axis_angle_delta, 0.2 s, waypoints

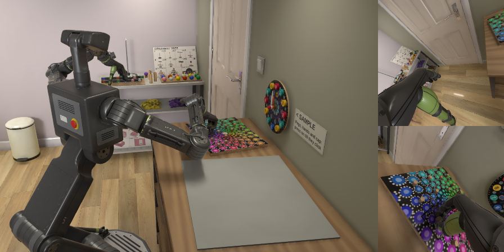R 531 -265 36, 0 -1 -100, 99 -17 1, 6, tips 14 35 124, 24 57 125, 6 55 126, -10 41 61, -22 40 55. L 413 270 234, 0 0 -100, -100 0 0, 96, tips 15 12 123, 21 -106 124, 4 -106 125, -13 -107 122, -28 -104 102. Base. Camera -719 -1185 748, 70 59 -40, 64 -77 0

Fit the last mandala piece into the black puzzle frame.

right position: 0.0 0.0 -0.1; rotation: 0.21 0.94 0.26 0.1; gripper: 1.1; thumb: 0.0 -0.3 0.0; index: 0.0 0.3 0.0; middle: 0.0 0.3 0.0; ring: 0.0 0.0 0.1; little: 0.0 0.0 0.0
left position: 0.0 0.0 0.0
base: 0.0 0.0 0.0
